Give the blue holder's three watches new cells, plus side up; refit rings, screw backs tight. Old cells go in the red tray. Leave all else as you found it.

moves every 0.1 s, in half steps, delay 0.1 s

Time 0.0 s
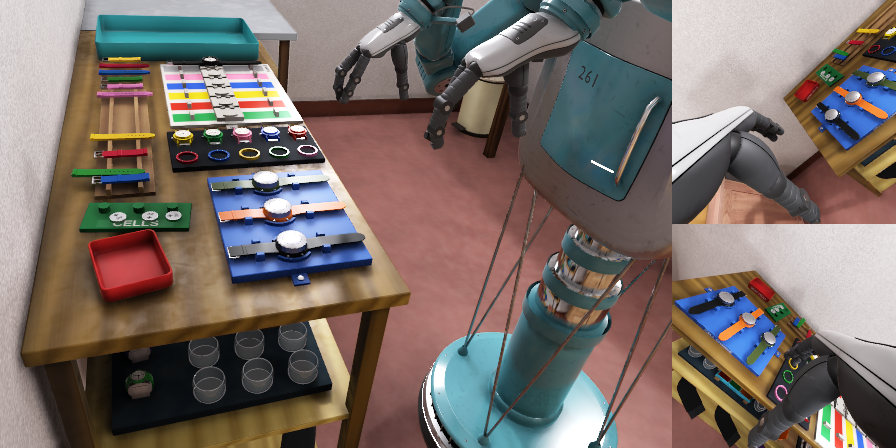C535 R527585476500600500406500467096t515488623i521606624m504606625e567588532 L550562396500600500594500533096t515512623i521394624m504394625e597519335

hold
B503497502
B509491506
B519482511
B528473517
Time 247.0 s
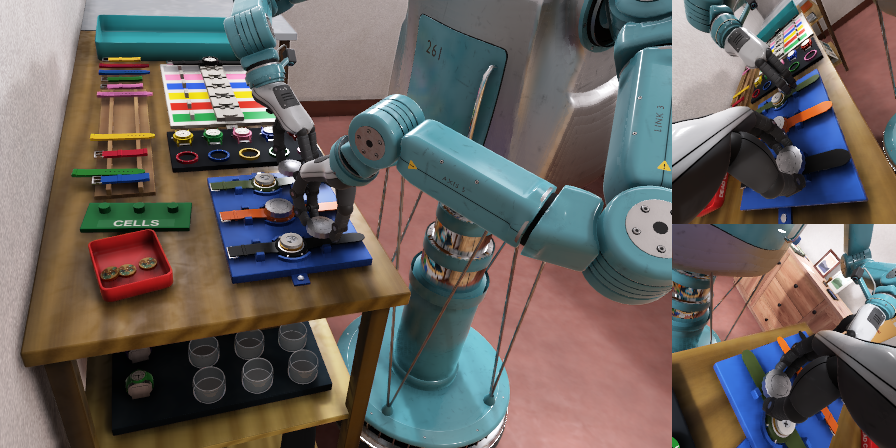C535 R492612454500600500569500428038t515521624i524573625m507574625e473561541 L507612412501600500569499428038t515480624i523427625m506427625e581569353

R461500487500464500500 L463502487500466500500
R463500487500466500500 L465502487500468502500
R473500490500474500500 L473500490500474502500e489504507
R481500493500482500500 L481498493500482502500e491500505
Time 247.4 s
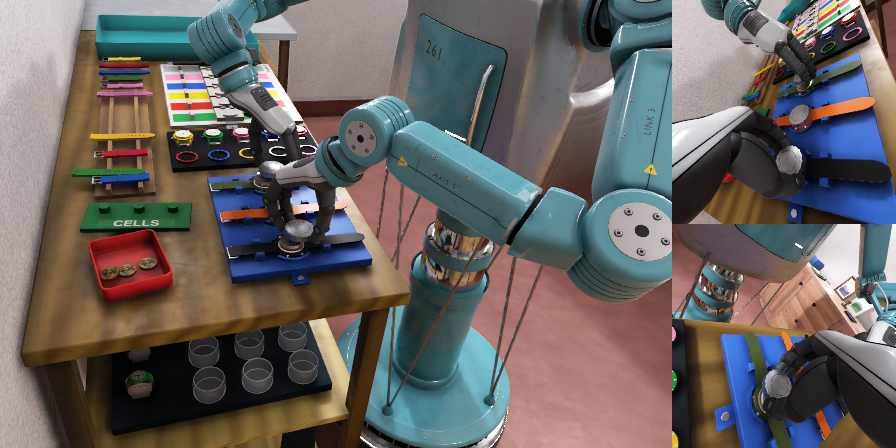C535 R485612451500600500585500448038t515521624i524573625m507574625e470561532 L499612409500600501585500447038t515480624i523427625m506427625e579572355

R490500497500490500500 L488500496500490500500e496500503
R496500499500496502500 L496502499500496500500e498502502
L500500500
hold
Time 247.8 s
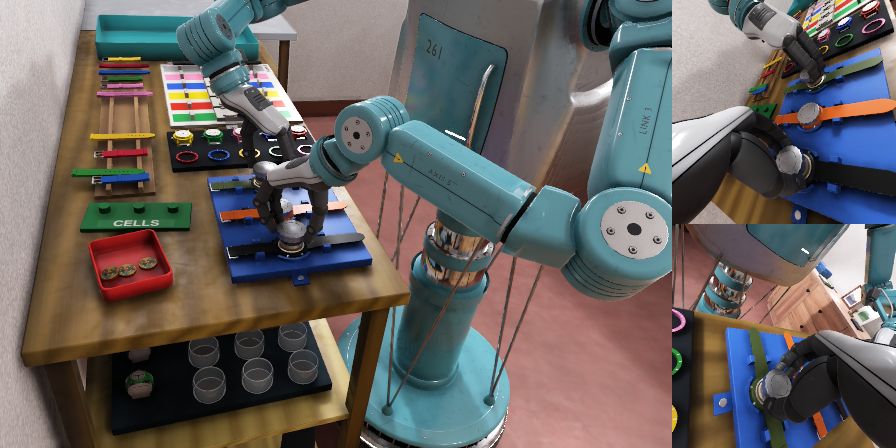C535 R483612451500600500588500453038t515521624i524573625m507574625e470561529 L497612408500600500588500453038t515480624i523427625m506427625e577572356

hold
R498506500 L500506500
R496512501 L500512500
R498516502 L500516502
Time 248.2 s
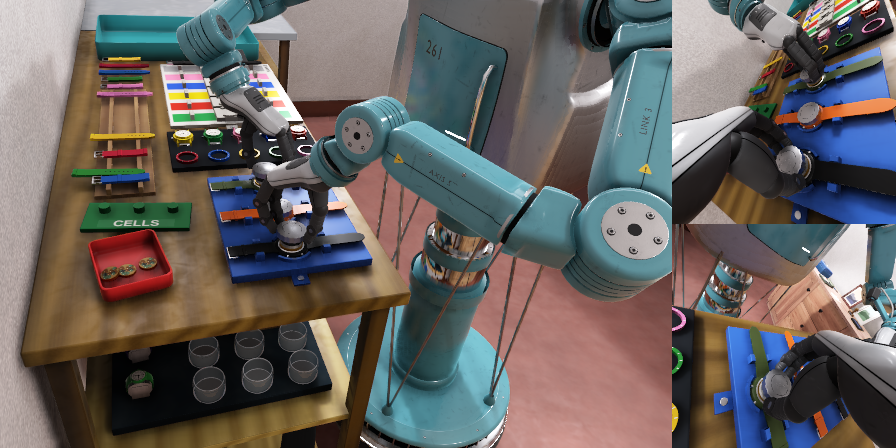C535 R483612451500600500588500453038t515521624i524573625m507574625e470561529 L497613408500600500588500452038t515480624i523427625m506427625e578572356

R500516500 L500514502
R502514500 L500512500
R500510500500502500500 L500510500
R500506498500514500500 L500508500500512500500t500487497
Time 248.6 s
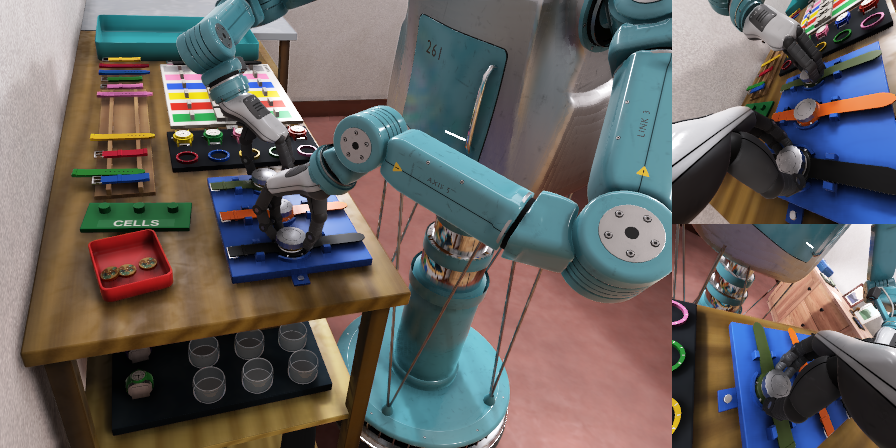C535 R483615451500600500588500453038t515521624i524573625m507574625e470562529 L497615408500600500588500452038t515480624i523427625m506427625e578573357

R502504498500528500500e503496525 L500504500500528500500
R502502500500546500500 L500502498500546500500
R500500500500560500500 L500502498500560500500
R500500500500580500500 L500500500500580500500
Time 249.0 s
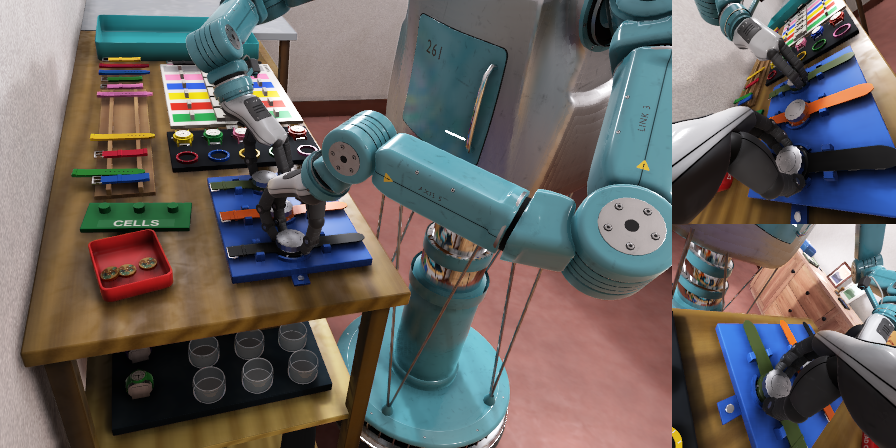C535 R483616451500600501574501433038t515521624i524573625m507574625e471562533 L497616408500600500574500433038t515480624i523427625m506427625e577571356

R500500500498596500500t502508499i500496499m499496499 L500498500498596500500
R502500500498602500500t502509499e529518554 L500498500500602500500
R500500500498600498500t502511498i499495499m499495499 L500498502500602500500
R500500500500596500500t501513498i499494499m500494499 L500498502502596502500
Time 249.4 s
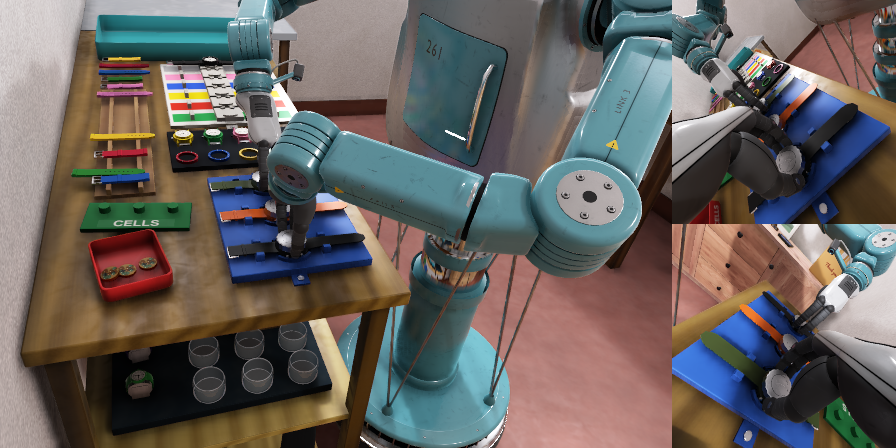C535 R483616451500600500516500401038t516520624i524573625m506574625e475563545 L497616408500600500516500401038t515480624i523427625m506427625e566566358

R498498500500588500500t501510498i499495499m500495499 L500498502500588500500t500490498i500505499m501505499
R498498500498566500500t500504500i500498500m500498500 L500500500500564500500t500496500i500502500m500502500
R498500500498540500500t500499500i501500500m500501500 L500500500500538500500t500501500i500499500m500499500
R500500500500506500500t500499500i500501500 L500500500498506500500i500498500m499499500
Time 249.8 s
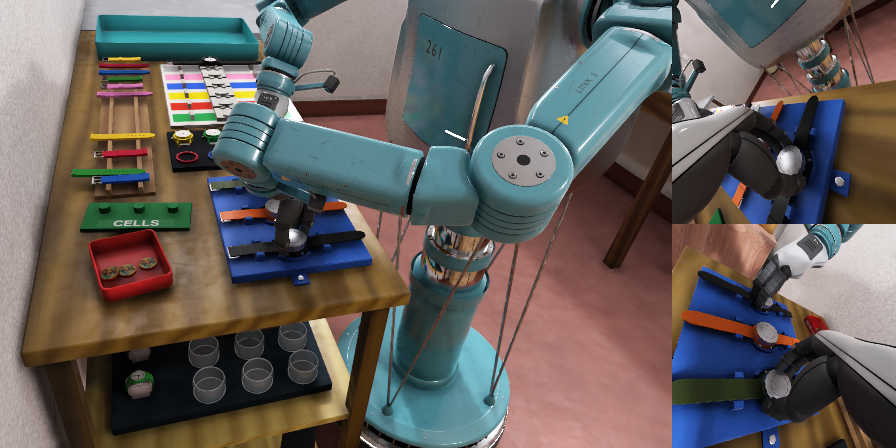C535 R483616451501600499461500408040t515519624i524574625m506575625e482572546 L497616408500600501461501408040t515481624i524426625m506426625e551563367

R500498500502476500500t501498500i500502500m500501500 L500498502498478500500t500501500i500498500m500498500
R500498500502442500500t501498500i500503500m500502500 L500498500500444500500t500502500i500498500m500497500
R500500500500416500500t500497500i500503500m500503500 L500500498500416500500t500503500i500497500m500497500
R498500500500404500500t500497500 L500500498500402500500m500497500e581514452
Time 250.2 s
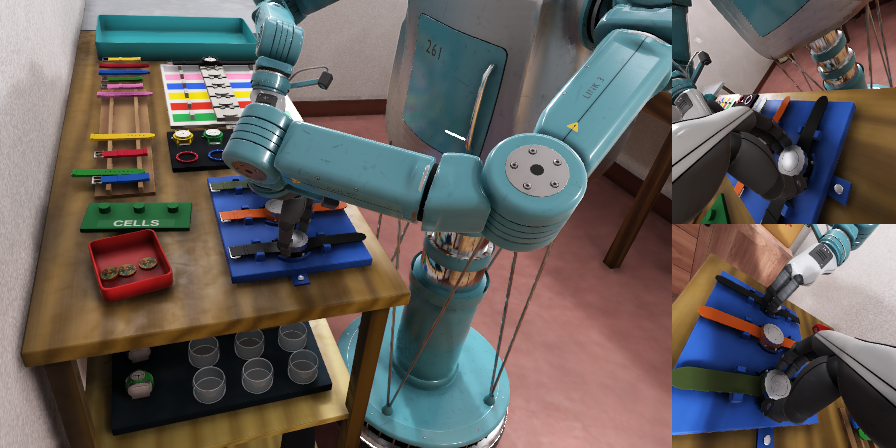C535 R483616451500600501487501401044t516517624i524576625m506576625e479568547 L497616408500600500486500401044t515483624i524424625m506424625e555564365

R498500500500402500500 L500500500500400500500
R498498498498398498500t500499500i500501500m500501500 L500500500500398500500
R500498500498394498500 L502500502502394500500i500499500e570536491
R500498498498400500500t499505500i500496500m500496500 L502500502502400502500t500495500i500503500m501504500e562560518
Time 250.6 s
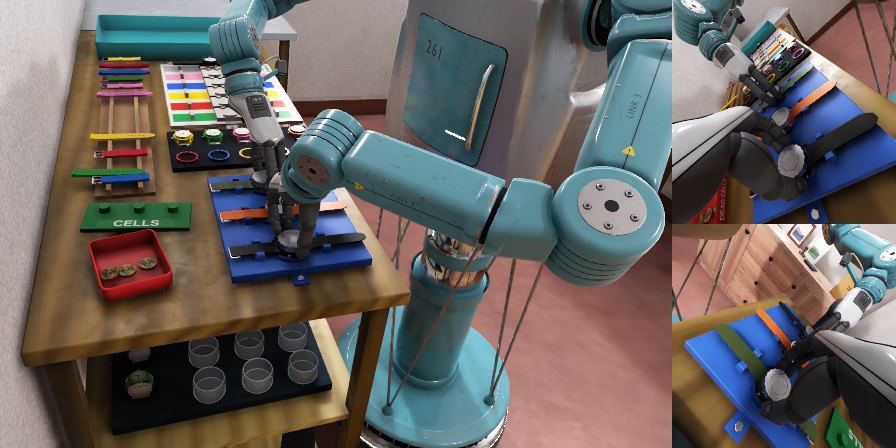C535 R482616451500600500563500423048t516515624i524578625m506578625e472561538 L497616408500600499564499423048t515485624i524422625m506422626e574569356

R502500498500424500500m500495500 L500500500502424502500i500505500m501505500
R502498500500452500500t500505500i500495500m500495500 L498498498500452500500t500495500m500505500
R500500502500478500500i499499500m500499500 L498500500500478500500t500499500i500499500m500501500
Rt500507499i499498500m500498499 Lt501495499i500501500m500501499
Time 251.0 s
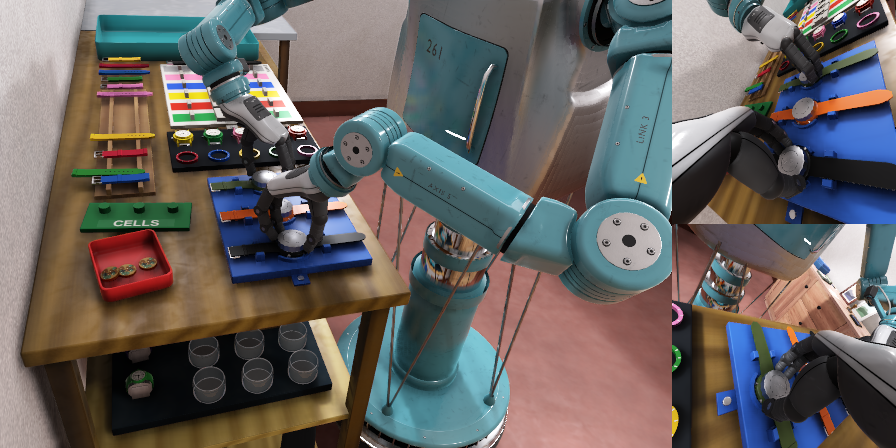C535 R483616451500600500588500452040t515519625i524574625m506574625e470561529 L497616408500600500588500452040t515481624i524426625m506426626e579576359

Rt500512498i499495500m500496499 Lt501490498i500503499m500504498
Rt500512497i500494499m500495498 Lt501487498i499505499m500505498
Rt500513498i500492499m500493499 L500500500
R500500500500510500500t500514497i499492498m500492498 L500500500500510500500t502485497i499506499m500506498
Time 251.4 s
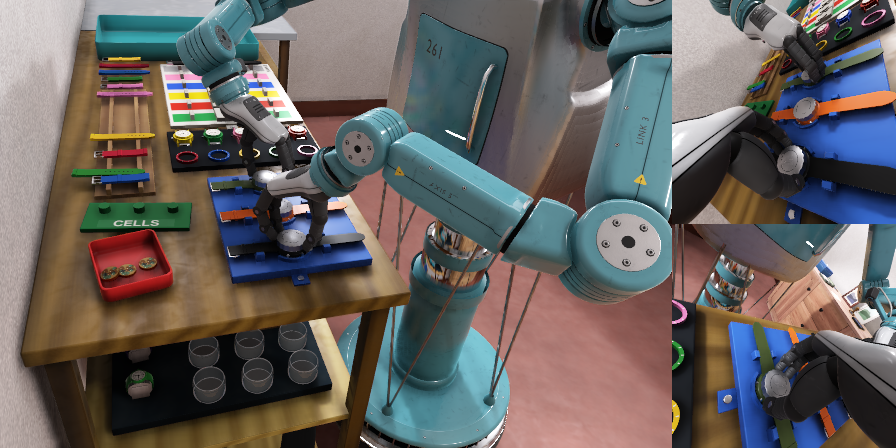C535 R483616451500600500588500453037t515521624i524574625m506574625e470561529 L497616408499600500588501453038t514479624i524426625m506427625e579576359

R500502500500526500500 L500502500500526500500t502484497i500507499m500507498
R500502500500556500500m500493498 L500502500500556498500t502483496i500509499m500509498
R500502500500588500500t501513498i499494499m500494499 L500502502498588498500e456474494
R500502500500606500500t501512498 L500502500500608500500i499508499
